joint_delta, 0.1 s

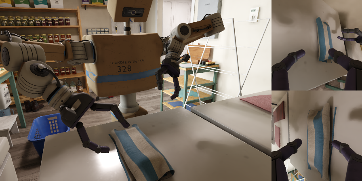R joints 113 62 -114 89 -37 31 -121, 521 -300 87, 38 65 -66, -11 -68 -73, 65, tips 0 -41 146, 0 41 147. L joints 116 14 -98 118 -47 -27 -73, 430 -54 138, 54 -60 -60, -13 -76 64, 50, tips 0 34 146, 0 -33 146. Torso joints 403. Base. Camera 889 -436 332, -83 46 -30, 49 87 -3

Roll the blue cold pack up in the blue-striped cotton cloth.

R596510490571411426520498t500499500i500499500 L500499500499500500500499t500500500i500499500 B500500500
